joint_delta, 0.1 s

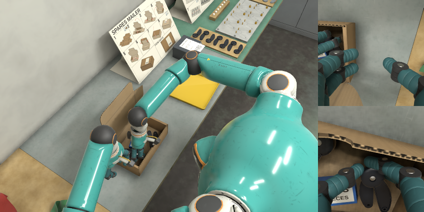R joints 88 28 -82 92 82 -74 -27, 411 39 821, -4 9 -100, -34 94 9, 13, tips 0 -18 145, 12 -1 144, -12 25 147. L joints 74 65 -52 120 90 -92 -18, 399 179 955, 0 -10 -100, -4 99 -10, 34, tips 0 26 145, 12 -25 146, -12 -25 147. Torso joints 469. Base. Camera 35 472 1881, 33 -51 -79, -84 -54 -1

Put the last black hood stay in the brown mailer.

R499500500499500501499508t500495500i500505500m500503499 L500500500500500500500501t500500500i500501500m500500500 B500500500
